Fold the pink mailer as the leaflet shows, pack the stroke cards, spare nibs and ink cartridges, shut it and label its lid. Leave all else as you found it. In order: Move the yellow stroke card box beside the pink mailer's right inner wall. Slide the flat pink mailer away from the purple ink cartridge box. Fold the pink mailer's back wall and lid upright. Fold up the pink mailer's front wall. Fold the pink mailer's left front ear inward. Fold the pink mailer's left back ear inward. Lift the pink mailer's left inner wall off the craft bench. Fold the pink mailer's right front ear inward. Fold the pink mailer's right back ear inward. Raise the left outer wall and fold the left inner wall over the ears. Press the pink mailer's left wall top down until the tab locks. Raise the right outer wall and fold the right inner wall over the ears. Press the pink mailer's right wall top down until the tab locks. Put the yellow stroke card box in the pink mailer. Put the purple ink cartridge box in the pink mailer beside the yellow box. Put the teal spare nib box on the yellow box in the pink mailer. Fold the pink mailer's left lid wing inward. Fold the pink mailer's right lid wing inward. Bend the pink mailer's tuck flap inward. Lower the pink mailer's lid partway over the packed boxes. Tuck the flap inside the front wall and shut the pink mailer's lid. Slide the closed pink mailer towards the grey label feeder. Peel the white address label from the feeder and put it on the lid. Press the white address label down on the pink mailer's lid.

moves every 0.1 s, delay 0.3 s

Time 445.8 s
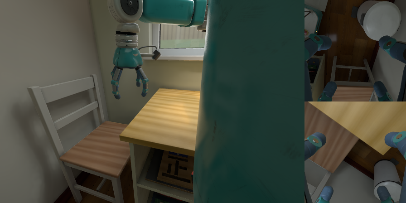C522 R482528342494599516454512412095t500446623i555500623m500554623r445500623e550472361 L407528219488599504424494436080t500547623i547500623m500453623r454500623e395479146 E440522

R542504543504513499500
R544504540504513499500
R546505539504512499500
R547505538504512499500
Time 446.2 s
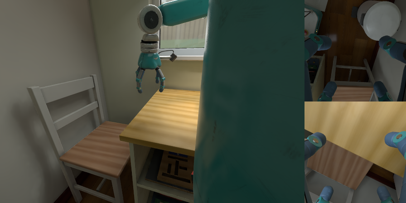C522 R499531364499598521438516423095t500446623i555500623m500554623r445500623e568461355 L407528219488599504424494436080t500547623i547500623m500453623r454500623e395479147 E440522

R548505538503513499500
R548505538503513499500
R547505538504512499500
R547505537504512499500e505498496
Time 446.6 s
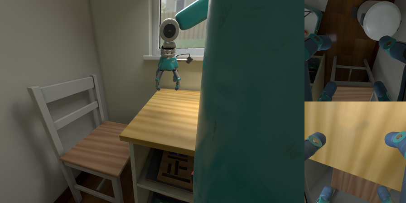C522 R522534384506596526423521439095t500446623i555500623m500554623r445500623e578448346 L407528219488599504424494436080t500547623i547500623m500453623r454500623e395479147 E440522

R544504535503512499500
R527502521502507500500
L500499499
R500498500501501499500
